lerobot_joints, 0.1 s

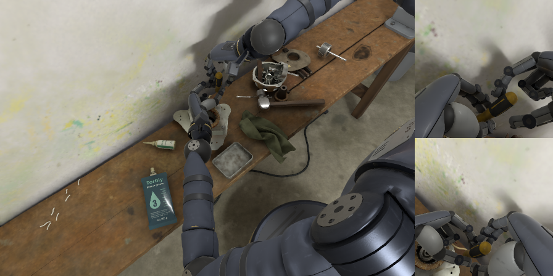R joints 96 19 -105 104 50 -69 85, 552 15 191, 7 -2 -100, 98 19 6, 33, tips 15 23 124, 24 71 126, 6 71 125, -10 40 66, -22 39 59. L joints 22 32 -45 94 141 -7 -19, 561 20 149, 11 -99 -7, -99 -11 -7, 14, tips 15 -31 125, 24 -60 126, 6 -60 125, -10 -42 56, -22 -41 51. Torso joints 627. Base. Camera 137 405 783, 41 -33 -85, -66 -75 -3
{"right_j1.pos": 95.8, "right_j2.pos": 18.9, "right_j3.pos": -105.1, "right_j4.pos": 103.7, "right_j5.pos": 50.2, "right_j6.pos": -69.5, "right_j7.pos": 85.4, "right_grip.pos": 34, "right_thumb_x.pos": 15.5, "right_thumb_y.pos": 23.0, "right_thumb_z.pos": 124.3, "right_index_x.pos": 24.2, "right_index_y.pos": 71.0, "right_index_z.pos": 125.7, "right_middle_x.pos": 5.9, "right_middle_y.pos": 70.6, "right_middle_z.pos": 124.9, "right_ring_x.pos": -9.8, "right_ring_y.pos": 40.0, "right_ring_z.pos": 65.7, "right_little_x.pos": -21.7, "right_little_y.pos": 39.3, "right_little_z.pos": 59.0, "left_j1.pos": 21.9, "left_j2.pos": 32.4, "left_j3.pos": -45.3, "left_j4.pos": 93.8, "left_j5.pos": 140.9, "left_j6.pos": -7.4, "left_j7.pos": -18.6, "left_grip.pos": 14, "left_thumb_x.pos": 14.9, "left_thumb_y.pos": -31.4, "left_thumb_z.pos": 124.6, "left_index_x.pos": 23.9, "left_index_y.pos": -59.7, "left_index_z.pos": 125.5, "left_middle_x.pos": 6.5, "left_middle_y.pos": -60.3, "left_middle_z.pos": 125.5, "left_ring_x.pos": -10.5, "left_ring_y.pos": -42.1, "left_ring_z.pos": 55.9, "left_little_x.pos": -21.9, "left_little_y.pos": -41.4, "left_little_z.pos": 50.9, "t1.pos": 627.4, "forward.pos": 0.0, "left.pos": 0.0, "turn_left.pos": 0.0}

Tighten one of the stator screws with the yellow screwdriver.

{"right_j1.pos": 96.9, "right_j2.pos": 24.7, "right_j3.pos": -106.8, "right_j4.pos": 103.0, "right_j5.pos": 56.9, "right_j6.pos": -50.6, "right_j7.pos": 58.5, "right_grip.pos": 34, "right_thumb_x.pos": 15.4, "right_thumb_y.pos": 23.2, "right_thumb_z.pos": 124.3, "right_index_x.pos": 24.2, "right_index_y.pos": 71.0, "right_index_z.pos": 125.7, "right_middle_x.pos": 5.9, "right_middle_y.pos": 70.0, "right_middle_z.pos": 124.9, "right_ring_x.pos": -9.8, "right_ring_y.pos": 40.1, "right_ring_z.pos": 65.3, "right_little_x.pos": -21.4, "right_little_y.pos": 39.4, "right_little_z.pos": 58.6, "left_j1.pos": 21.7, "left_j2.pos": 32.3, "left_j3.pos": -45.0, "left_j4.pos": 93.6, "left_j5.pos": 140.8, "left_j6.pos": -7.7, "left_j7.pos": -18.8, "left_grip.pos": 0, "left_thumb_x.pos": 15.7, "left_thumb_y.pos": -44.0, "left_thumb_z.pos": 121.2, "left_index_x.pos": 22.8, "left_index_y.pos": -53.8, "left_index_z.pos": 123.7, "left_middle_x.pos": 6.1, "left_middle_y.pos": -54.7, "left_middle_z.pos": 123.3, "left_ring_x.pos": -10.7, "left_ring_y.pos": -42.4, "left_ring_z.pos": 55.7, "left_little_x.pos": -21.5, "left_little_y.pos": -41.4, "left_little_z.pos": 50.9, "t1.pos": 628.8, "forward.pos": 0.0, "left.pos": 0.1, "turn_left.pos": 0.0}
